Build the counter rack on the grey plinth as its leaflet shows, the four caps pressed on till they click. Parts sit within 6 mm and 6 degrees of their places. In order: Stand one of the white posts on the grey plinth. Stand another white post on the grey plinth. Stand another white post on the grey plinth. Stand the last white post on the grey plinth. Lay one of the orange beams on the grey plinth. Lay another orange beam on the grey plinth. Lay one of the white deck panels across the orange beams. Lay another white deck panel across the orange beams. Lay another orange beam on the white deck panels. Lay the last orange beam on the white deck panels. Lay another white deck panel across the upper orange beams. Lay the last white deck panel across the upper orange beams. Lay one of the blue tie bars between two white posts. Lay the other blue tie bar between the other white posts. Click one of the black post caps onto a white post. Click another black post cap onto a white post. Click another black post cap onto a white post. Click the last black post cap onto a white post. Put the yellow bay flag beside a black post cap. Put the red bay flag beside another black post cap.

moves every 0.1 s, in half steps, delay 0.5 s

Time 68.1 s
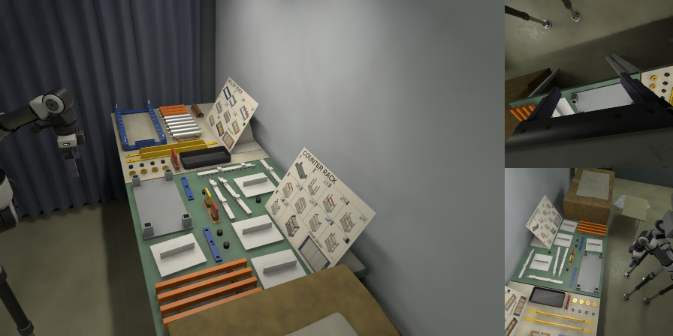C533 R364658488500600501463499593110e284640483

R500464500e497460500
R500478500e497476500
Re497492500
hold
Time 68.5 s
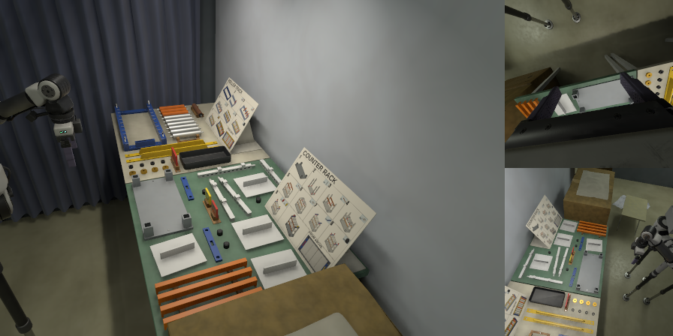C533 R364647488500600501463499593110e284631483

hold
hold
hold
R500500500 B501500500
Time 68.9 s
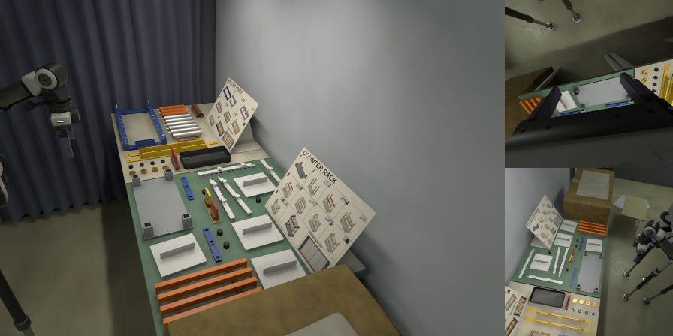C533 R364641488500600501463499593110e284625483

B507502500
B517506501
B529511502
B539515502
B549517502
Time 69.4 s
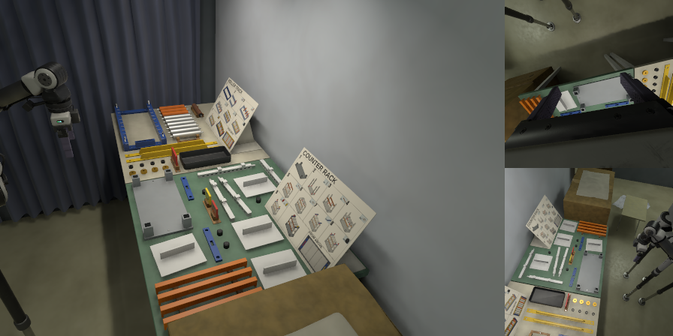C533 R364641488500600501463499593110e284625483

B556520503
B562522504
B565524504
B568524503
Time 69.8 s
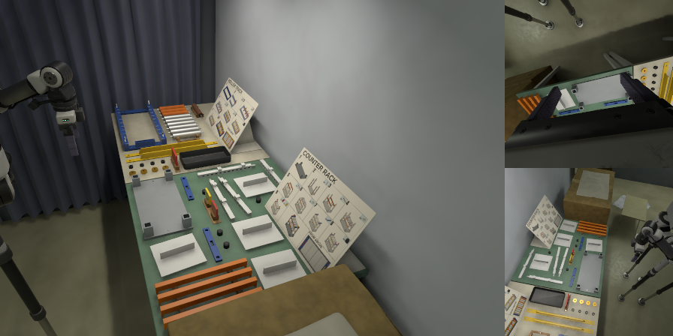C533 R368641492500600501463499593110e288625487

B568524503
B566523503
B561522503
B555520503
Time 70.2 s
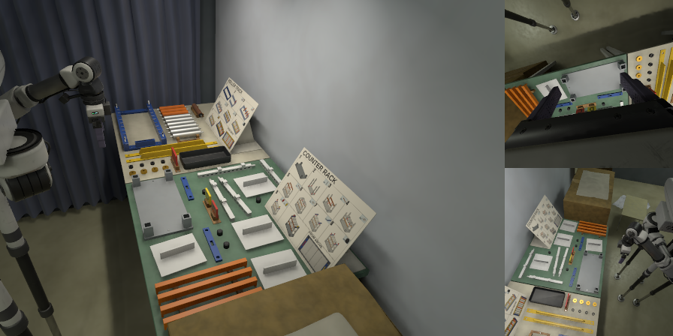C533 R387641510500600501462499593110e310625506

B547517503
B539514502
B529510502
B518506501
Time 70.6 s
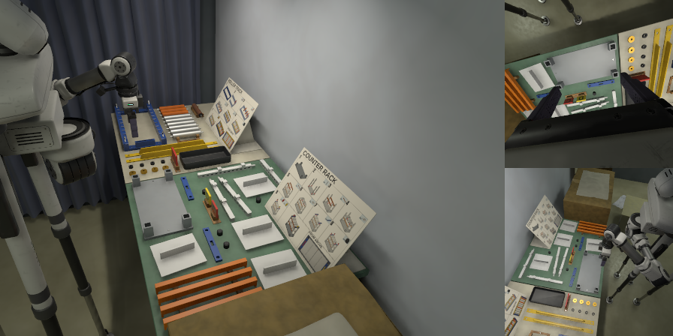C533 R406642527500600501461499592110e326625521

hold
hold
hold
hold
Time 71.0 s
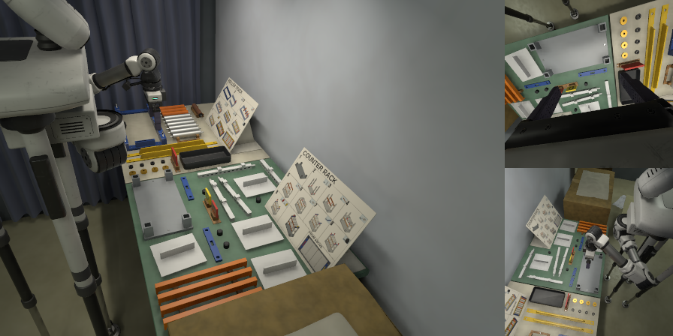C533 R421642542500600501461499592110e341625535

hold
hold
hold
R532516507500488497460e502460496
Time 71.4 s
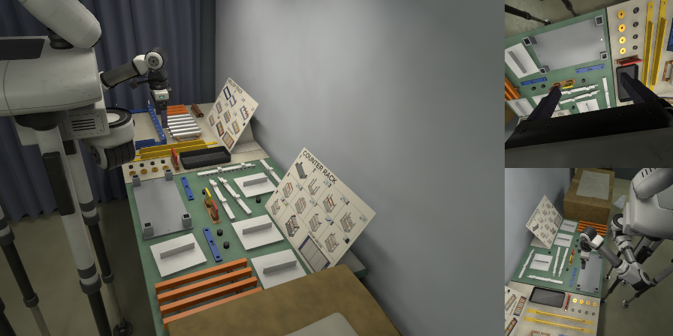C533 R424641545500600501460499592110e344625538

R565536516502476496460e511418495
R589550523502466496460e528396502
R599554526504462495500e553424524
R605556529504460492500e570460541
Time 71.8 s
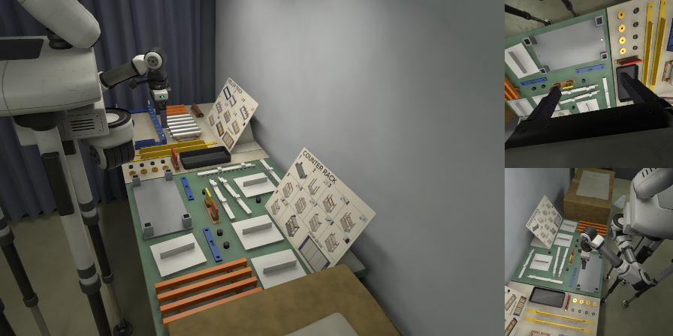C533 R424641545500600501460499592110e344625538

R605556529505462494460
R605556529505462494460e589512557
R605556529505460494467e592520555
R607558528505460494500
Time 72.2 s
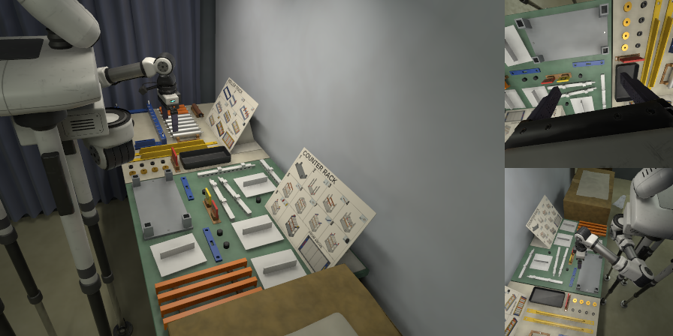C533 R434647548501600502449499586110e347613538

R605558529507460495500
R604558527507460495500
R604558527507460495500
R605558529508460497500
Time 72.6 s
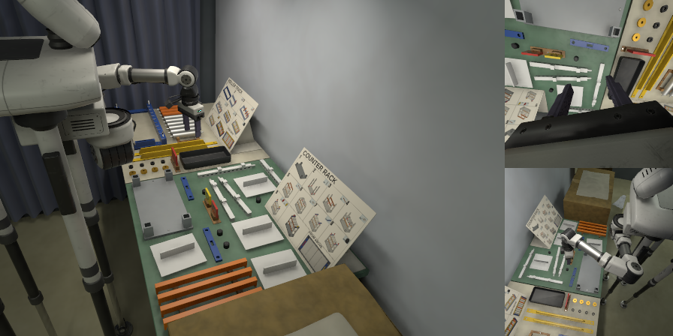C533 R455658554503600505428499569054e362608547

R605558529508460497500
R604558527508460497500
R603558528508462497500
R603556528509462499500
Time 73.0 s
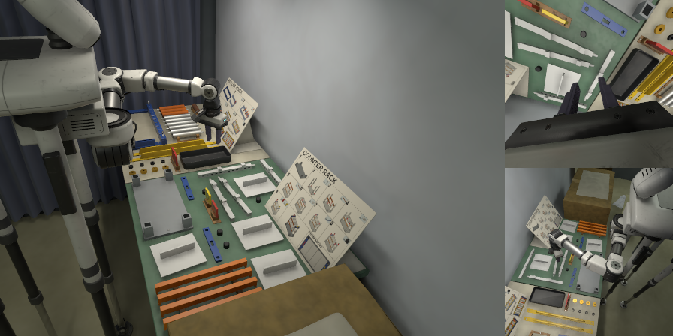C533 R475670559504599510412499547036e382611556

R603558528507460500500
R604558527507460500500
R604558527509460499500
R603558528509460499500
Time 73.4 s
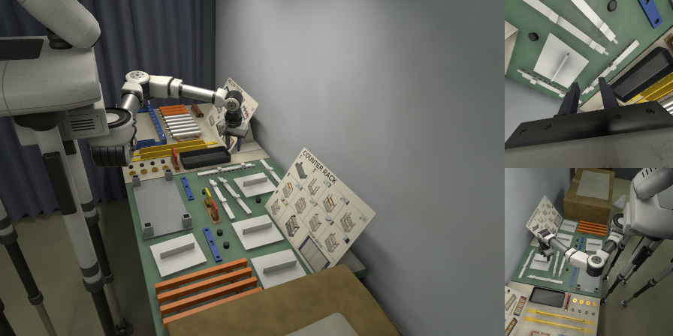C533 R496681565503599515402499521036e404615560

R600560528507462500500
R590564525508466501500
R577564519508470501500
R550558512504480499500
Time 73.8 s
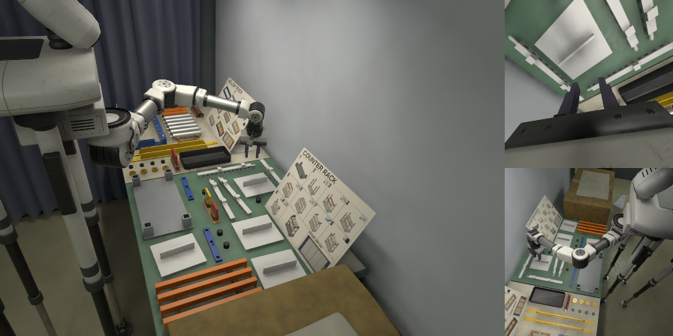C533 R516692571498598519400499494036e428622557

R523546506
R505526504502498499500
hold
R502500499
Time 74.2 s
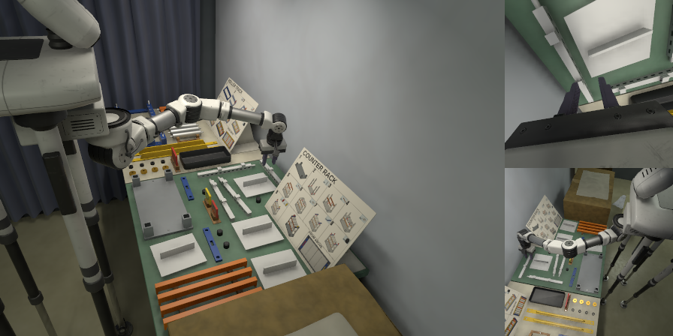C533 R537706577491597523406499467036e458634543

hold
hold
hold
R500526507502498499500
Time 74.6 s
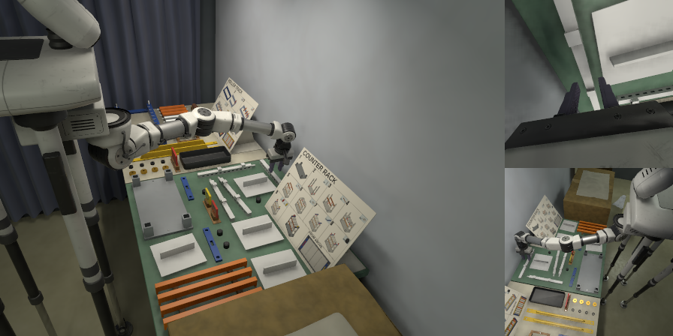C533 R542713578490597523408500460036e463639539

R501550512
R500558507
R501544502
R500524500
R500510500502500499500
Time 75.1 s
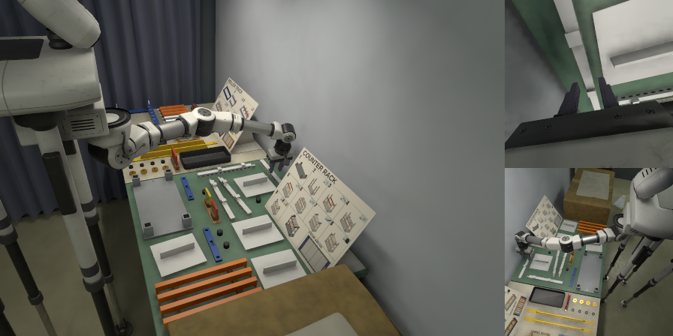C533 R542713578490597524408500460036e463639539

hold
R500500500500500500464
hold
hold
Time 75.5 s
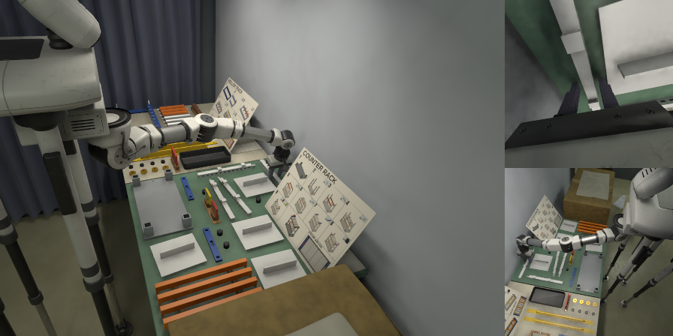C533 R542723579490597524409501460036e465645536

hold
hold
hold
hold
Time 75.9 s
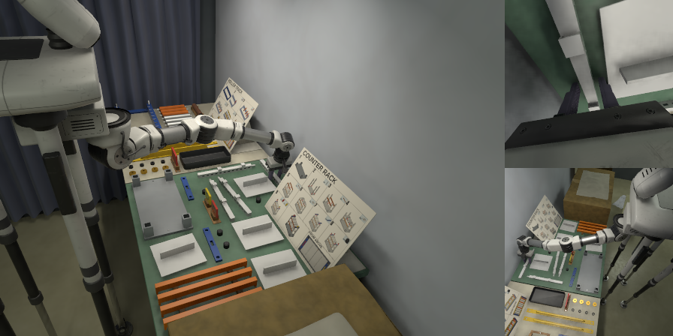C533 R542724579490596525409501460036e465645536

hold
R496466498
R488434494494500499500
R469410483483500493500
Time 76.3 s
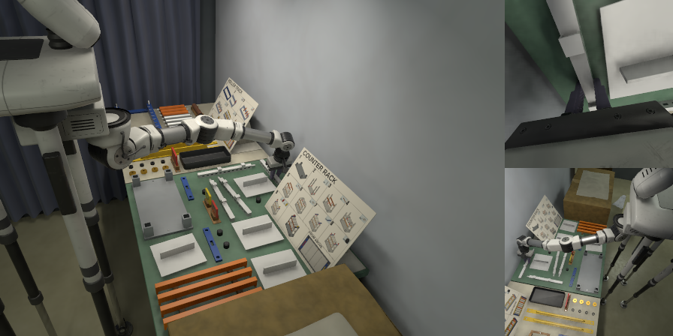C533 R542724579490596525409501460019e465645536

R444412466472498488500
R431416458465498485500
R428422450463500485500e383476562
R436426443461500486500e391490547
R443432432461500486500e405504535
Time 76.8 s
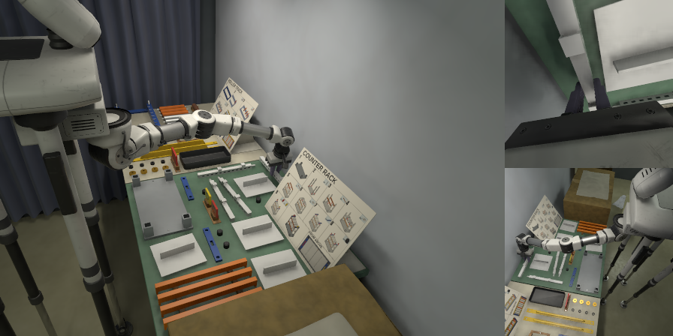C533 R541716578491597522408501460019e463641539

R455436422461500486500e420508524
R465446412463500485500e429518518
R477452401463500485500e445524512
R487458394463500485500e459530507
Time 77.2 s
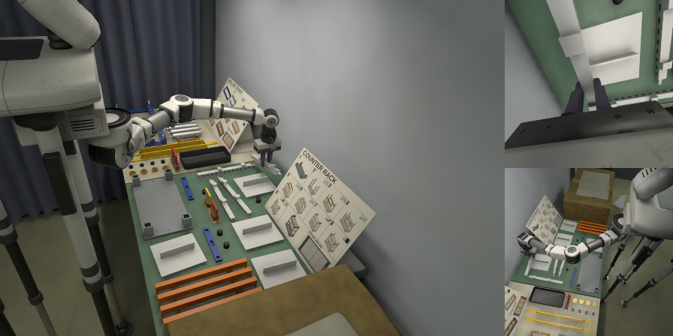C533 R528700569501600500409501459019e441633553

R493464403466500487500
R497472422473500489500
R500484454484500494500
hold
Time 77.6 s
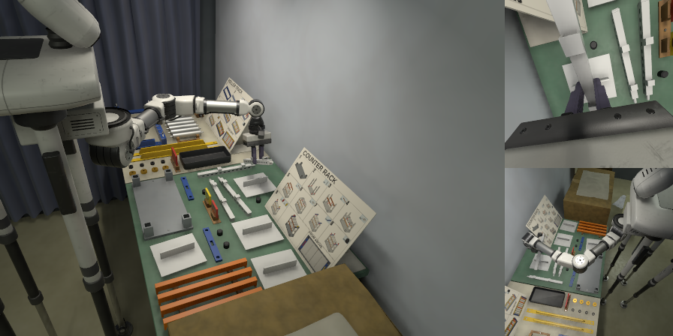C533 R519689553512596475409500459019e424634559

hold
R500498500
hold
hold
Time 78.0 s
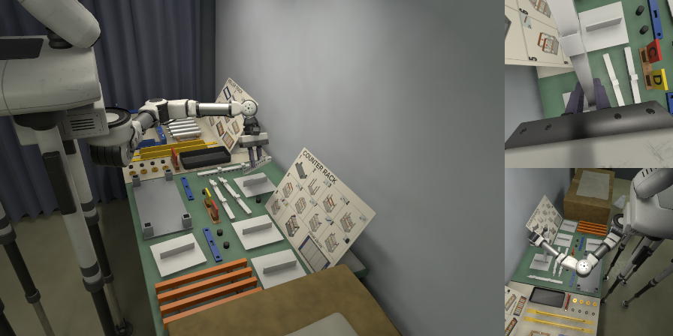C533 R518683535519587455409499459019e417640560

B499500500
B492503500
B479508500
B463514500
B451518500
R496494501 B444521500
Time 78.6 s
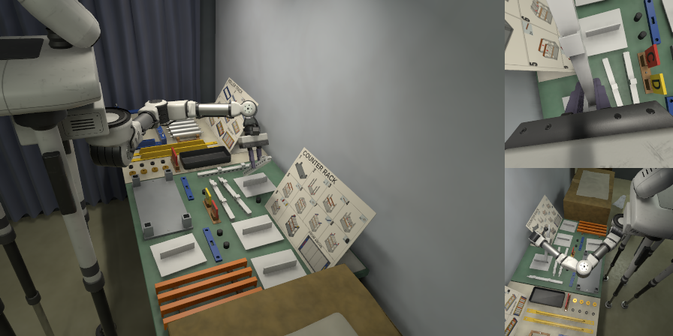C533 R518683535519587455409499459019e417640560

B444521500
B448520500
B457516500
B470511500
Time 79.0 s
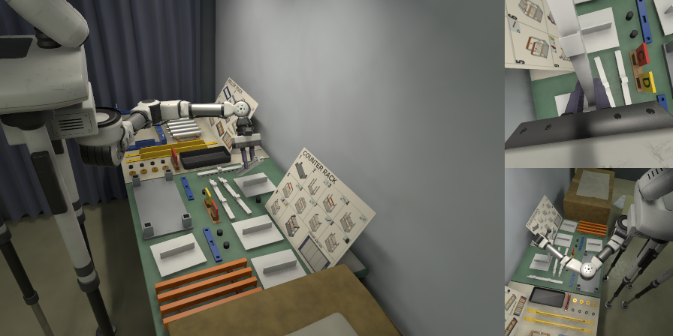C533 R508683534519587455409499459019e409640560

B486505500
hold
hold
hold
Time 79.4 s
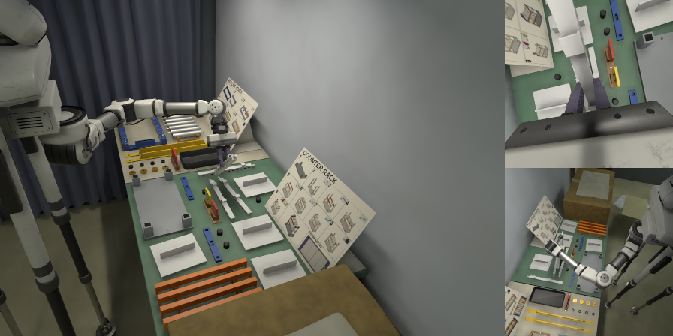C533 R482682533520587455409499459019e381640558

hold
hold
hold
R488484476489500495500
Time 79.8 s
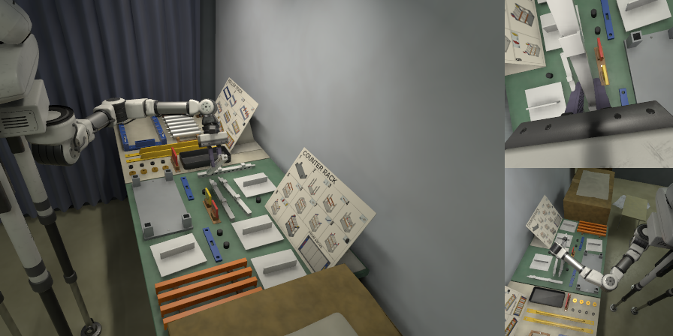C533 R479683533519587455409499459019e377640558

R474466452478500489500
R460452433470500485500
R458450427465500485500
R458452422463502485500
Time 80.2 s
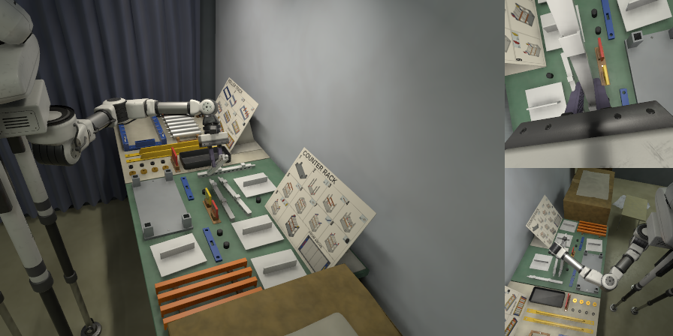C533 R479682533519587455409499459019e378640558

R458456422461502483500
R455464422461502483500
R455470422463500485500
R455478422463500485500
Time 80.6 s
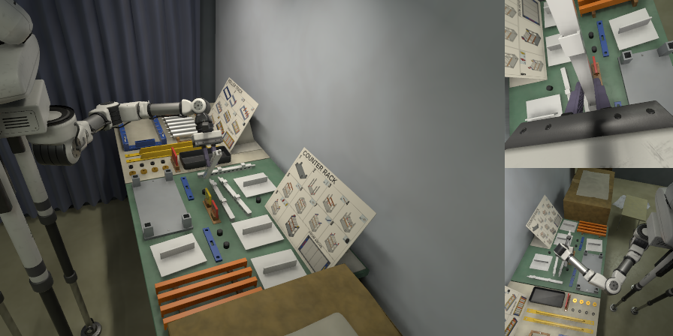C533 R473676523526578443409500459019e371645558

R456486423463500485500
R458496429464502486500
R464506438469502487500
R475518457480502492500
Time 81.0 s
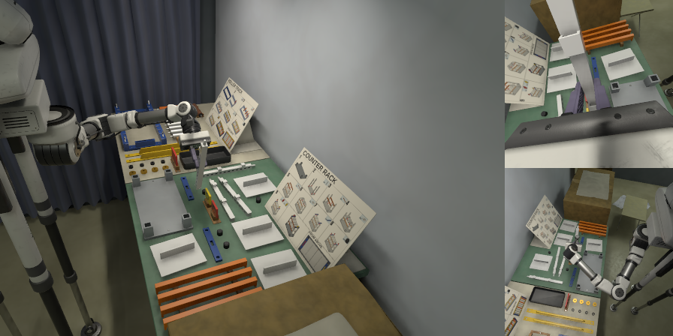C533 R464668506534555423408500460019e357661554

R487526478489500495500
R495520493
hold
hold
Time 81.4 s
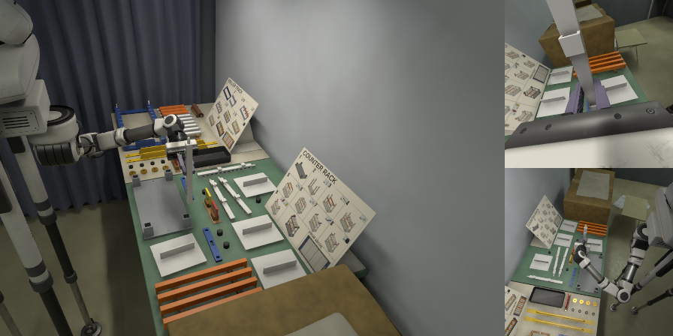C533 R456666493537534413408499460019e350674547

hold
hold
R500502500
R501506502
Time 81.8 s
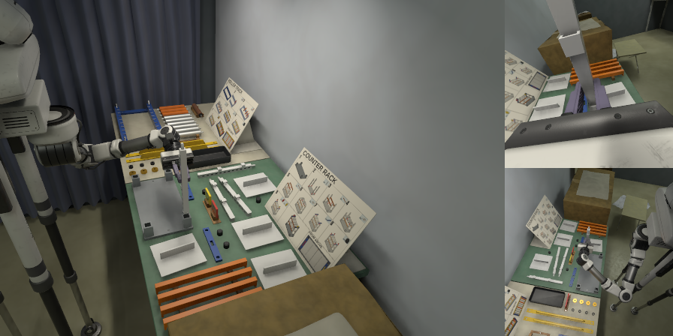C533 R454671489538526411408499460019e345683541

R501510502
R500512503
R500512503
R501512502
R500512500
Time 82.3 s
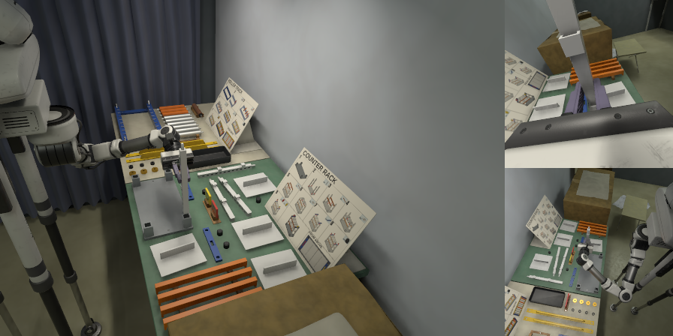C533 R454671489538527411408499460019e345683541

R500512500
R500510500
R500510500
R500512500
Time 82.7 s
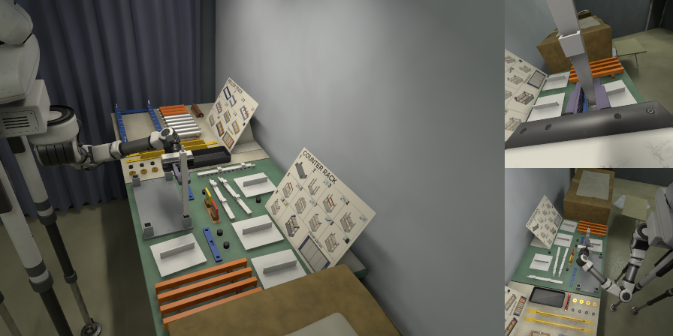C533 R454673489538527411408499460019e345684540

R500512500
R500512500
R500512500
R500512500
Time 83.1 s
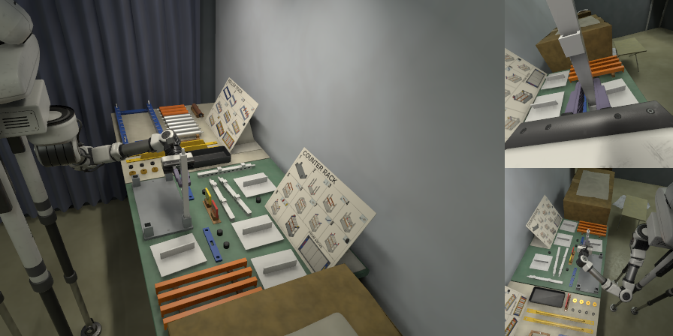C533 R454676489538526411408499460019e345685539

R500512500
R500510500
R500512500
R500512500
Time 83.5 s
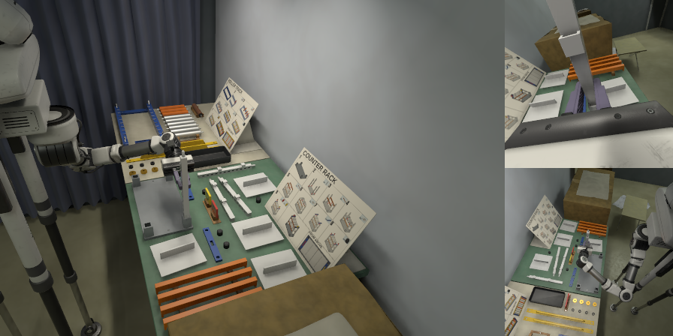C533 R454678489538527411408499460019e344686538

R500512500
R500510500
R500512500
R500512500
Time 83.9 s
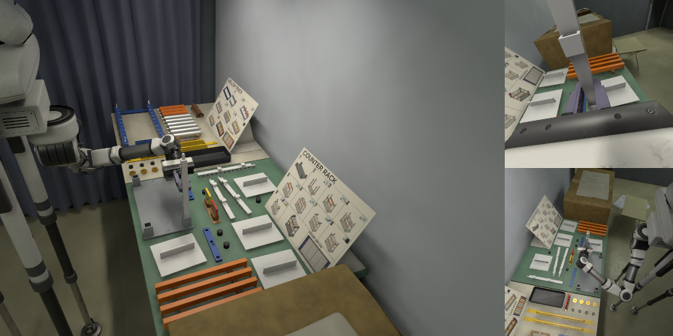C533 R454681489538527411408499460019e344687537

R500512500
R500510500
R500512500
R500512500
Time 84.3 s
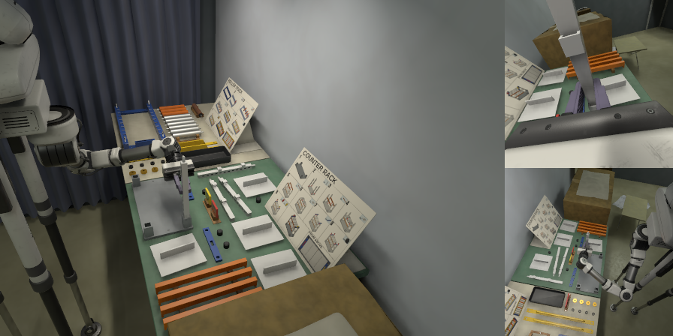C533 R454683489538527411408499460019e344688536

R500508500
hold
hold
R503500500500500500500
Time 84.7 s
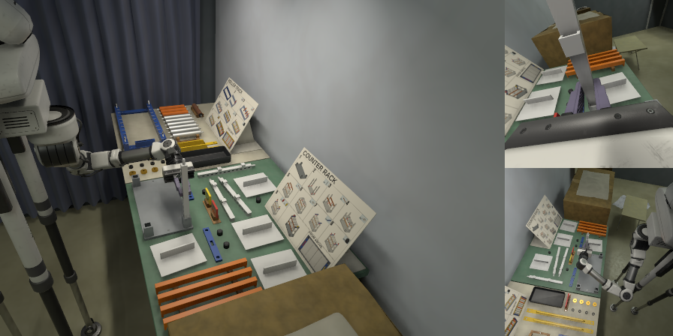C533 R454686489538527411408499460019e343689536

hold
hold
hold
hold
hold
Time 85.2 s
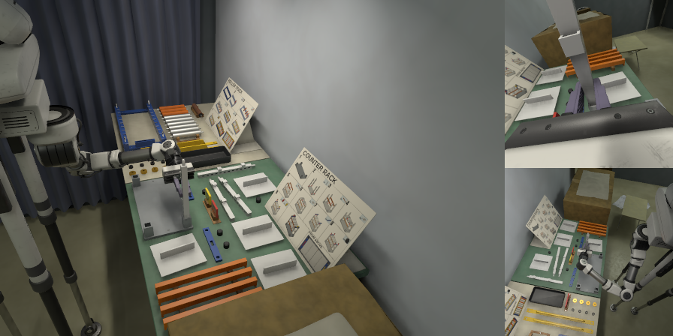C533 R454686489538526411408499460019e343689535

R500502500500500500513
hold
hold
hold
R502500499
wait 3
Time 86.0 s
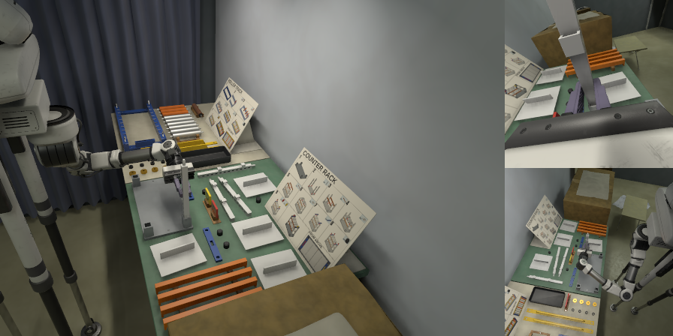C533 R454687489538526411408499460032e343689535

R498496504
R491474519
R487454538502500499500
R496458561507500503500
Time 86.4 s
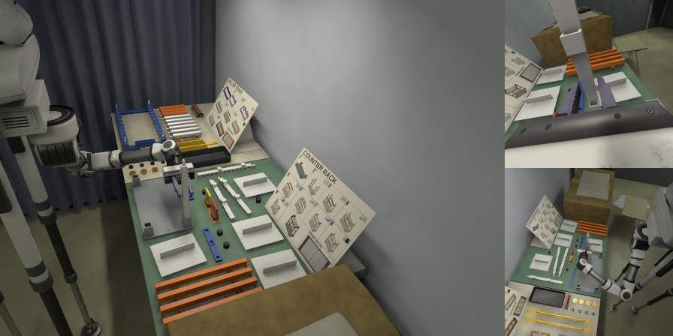C533 R454687489538526411408499460032e343689535

R512480577513500505510
R532516585520500508500
R545542586524500510500
R551558584525500512500
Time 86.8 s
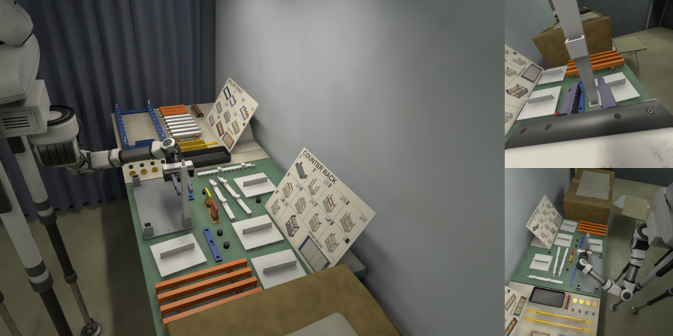C533 R453683491538526411408499460032e343688536

R552560585527500511500
R551560587527500511500
R551560587527498511500
R551560587527498511500
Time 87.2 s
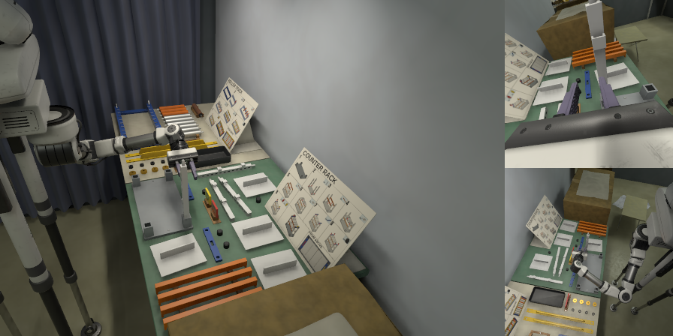C533 R456682507537537415408500460042e346680543

R551560584528500509500
R544562574526500509500
R535564561520498508500
R521556537513498505500
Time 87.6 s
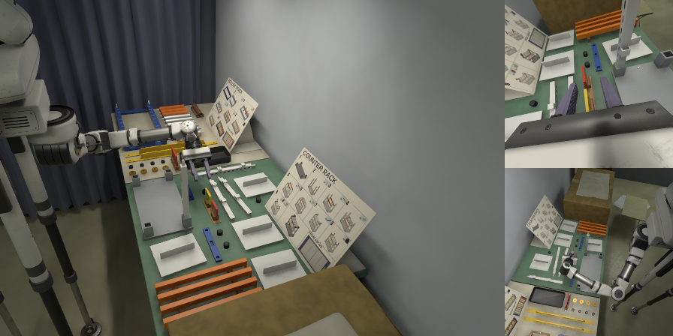C533 R467693524533554422408500461042e358672550

R510542518
R501524504
hold
R500502500
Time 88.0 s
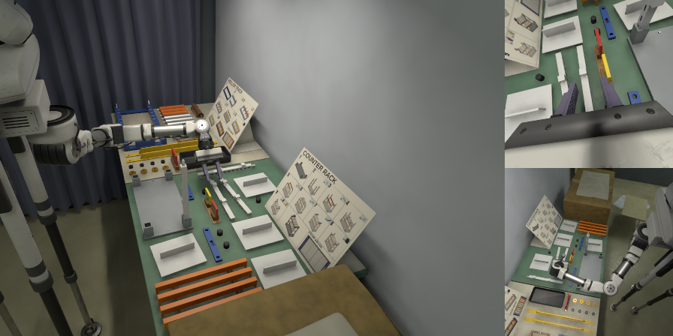C533 R476704540529568433408500461042e371665553

hold
hold
R500520497
R500538497
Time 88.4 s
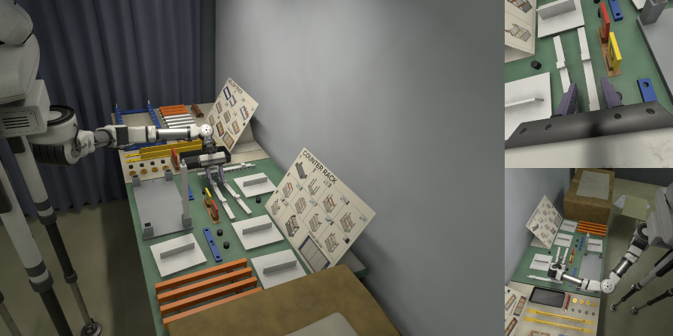C533 R478711543528571436408500460042e376665552

R500550497
R500548500
R500540500
R500528500
R500514500
hold
